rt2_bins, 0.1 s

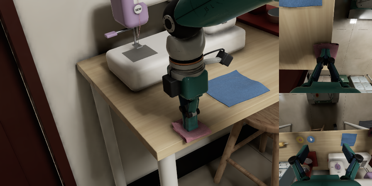R 549 24 989, 0 0 -100, 0 100 0, 96. L 595 385 768, 0 0 -100, -100 2 0, 0. Camera 134 689 1214, 77 -33 -54, -47 -87 -13

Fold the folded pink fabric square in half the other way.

0 128 128 128 128 128 128 0 128 128 131 128 128 128 223
